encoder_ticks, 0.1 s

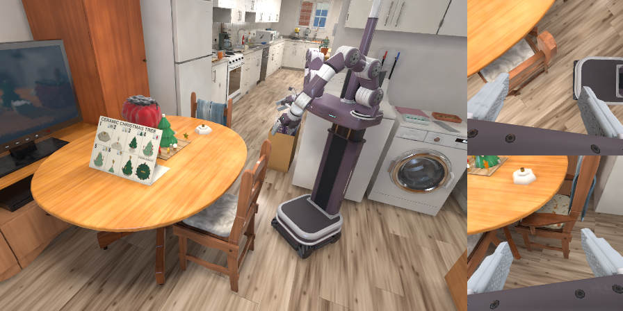R joints 128 52 22 130 -78 -62 145, 88 -469 220, 70 -50 -51, -53 -84 10, 94. L joints -8 28 31 82 42 41 56, 484 31 287, 2 -44 -90, -99 14 -9, 94. Torso joints 826. Base. Camera 1337 924 822, -46 -73 -50, -86 50 6
3500,2644,2295,3528,1160,1346,3703,94,1962,2371,2404,2985,2524,2515,2679,94,826,0,0,2048

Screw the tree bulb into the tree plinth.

3500,2643,2296,3529,1161,1345,3700,94,1963,2373,2403,2983,2523,2516,2680,94,826,7,-53,2115
